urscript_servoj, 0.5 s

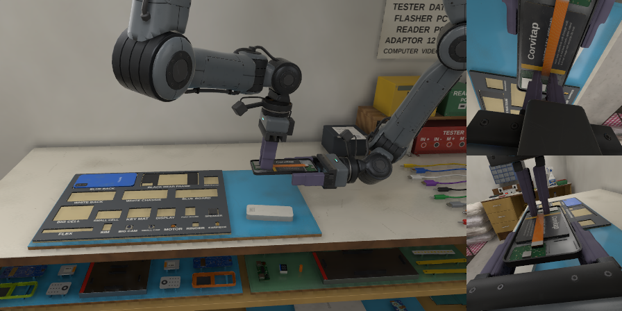R joints -12 17 -35 48 -55 52 139, 154 -36 100, 37 93 0, 93 -37 0, 77. L joints -3 17 -59 101 -42 -88 -10, 176 29 127, 4 11 -99, -93 38 0, 12. Torso joints 693. Base. Camera -499 472 499, 81 -42 -40, -46 -89 1
servoj([-0.2149, 0.3000, -0.6040, 0.8392, -0.9677, 0.9077, 2.4283]) # right
rq_move(46) # right
servoj([-0.0479, 0.3018, -1.0317, 1.7604, -0.7312, -1.5399, -0.1750]) # left
rq_move(224) # left
set_torso([0.693])
set_base([0.000, 0.000, 0.0000])

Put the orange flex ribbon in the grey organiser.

servoj([-0.2134, 0.3004, -0.6064, 0.8381, -0.9688, 0.9103, 2.4278]) # right
rq_move(84) # right
servoj([-0.0682, 0.2969, -1.0069, 1.7825, -0.7402, -1.5619, -0.1883]) # left
rq_move(232) # left
